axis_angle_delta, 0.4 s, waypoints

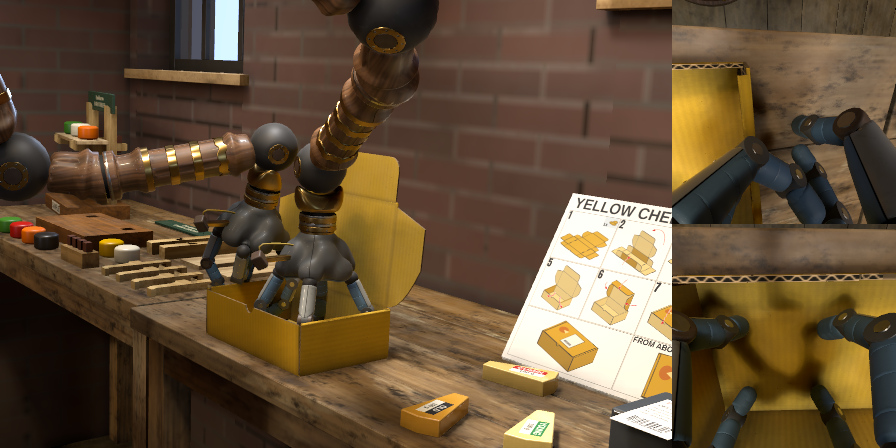R 620 -49 20, 0 2 -100, 71 70 1, 101, tips 0 -61 178, 58 0 178, 0 59 178, -60 0 177. L 608 160 50, -6 27 -96, -71 67 23, 74, tips 0 25 179, -27 1 114, 2 -69 178, -25 1 179. Base. Camera -274 -1224 452, 61 77 -16, 79 -62 4

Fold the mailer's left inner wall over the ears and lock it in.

right position: -0.1 0.0 -1.7; rotation: 0.94 -0.11 0.31 2.1; gripper: 10.1; thumb: 0.0 0.0 0.1; index: 0.2 0.0 0.0; middle: 0.0 0.1 0.0; ring: -0.1 0.0 0.2
left position: -0.1 0.9 -2.0; rotation: 0.92 -0.11 0.37 1.8; gripper: 5.9; thumb: 0.0 0.1 0.1; index: 0.3 -0.4 0.0; middle: -0.5 1.1 0.0; ring: 0.0 0.0 0.0
base: 0.0 0.0 0.0
